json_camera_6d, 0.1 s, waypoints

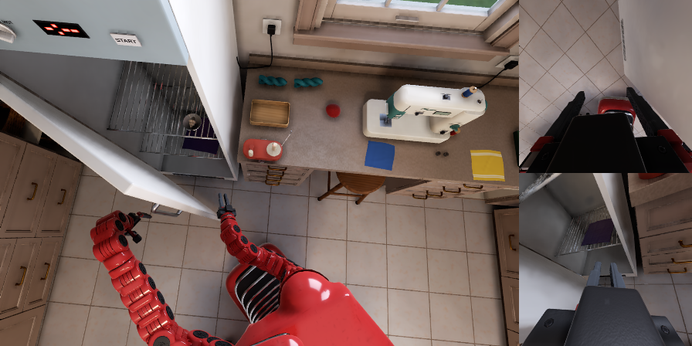R -184 115 1276, -26 -64 72, 88 15 45, 17. L -516 226 1115, -1 23 97, 64 -75 18, 80. Camera 2010, 1 -22 -97
{"right": {"position": [-0.184, 0.115, 1.276], "rotation": [0.400, -0.751, -0.526, 0.880, 0.153, 0.450], "gripper": 0.017}, "left": {"position": [-0.516, 0.226, 1.115], "rotation": [-0.771, -0.622, 0.139, 0.637, -0.750, 0.178], "gripper": 0.080}}

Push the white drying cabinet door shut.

{"right": {"position": [-0.192, 0.208, 1.304], "rotation": [0.405, -0.743, -0.533, 0.879, 0.157, 0.450], "gripper": 0.017}, "left": {"position": [-0.516, 0.225, 1.115], "rotation": [-0.771, -0.622, 0.137, 0.637, -0.750, 0.179], "gripper": 0.080}}
